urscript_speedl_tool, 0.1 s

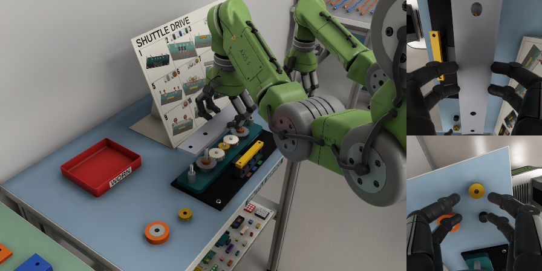R 290 600 1031, 0 100 0, 65 0 -76, 40, tips 18 -28 146, 18 28 147, -18 28 147, -18 -28 147. L 59 538 788, 0 100 0, -84 0 54, 42, tips 19 29 131, 18 -29 129, -18 -29 129, -18 29 129. Base. Camera 1530, 1 59 80, 100 -2 0

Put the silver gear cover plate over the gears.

speedl(in_tool([0.000, 0.000, 0.000, 0.00, 0.00, 0.00]), a=5) # right
rq_move(174) # right
set_thumb([0.000, 0.000, 0.000]) # right
set_index([0.000, 0.000, 0.000]) # right
set_middle([0.000, 0.000, 0.000]) # right
set_ring([0.000, 0.000, 0.000]) # right
speedl(in_tool([-0.015, -0.002, 0.056, -0.02, -0.02, 0.04]), a=5) # left
rq_move(200) # left
set_thumb([0.000, 0.000, 0.000]) # left
set_index([0.000, 0.000, 0.000]) # left
set_middle([0.000, 0.000, 0.000]) # left
set_ring([0.000, 0.000, 0.000]) # left
set_base([0.000, 0.000, 0.00])
